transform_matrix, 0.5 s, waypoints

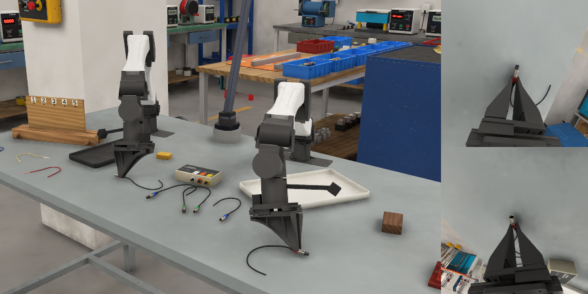R 483 -85 17, 26 17 -95, -96 1 -26, 9. L 636 507 19, 33 25 -91, 94 -8 32, 9. Camera 1588 839 564, -83 -45 -31, -48 88 1
right matrix: 0.032 -0.965 0.262 0.483 -0.985 0.014 0.170 -0.085 -0.168 -0.264 -0.950 0.017; gripper: 0.009
left matrix: -0.012 0.945 0.328 0.636 0.964 -0.076 0.254 0.507 0.265 0.320 -0.910 0.019; gripper: 0.009

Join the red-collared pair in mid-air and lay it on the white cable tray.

right matrix: 0.335 -0.889 0.312 0.430 -0.942 -0.309 0.131 -0.062 -0.020 -0.338 -0.941 0.105; gripper: 0.000
left matrix: -0.192 0.923 0.332 0.566 0.981 0.188 0.044 0.432 -0.022 0.335 -0.942 0.155; gripper: 0.000
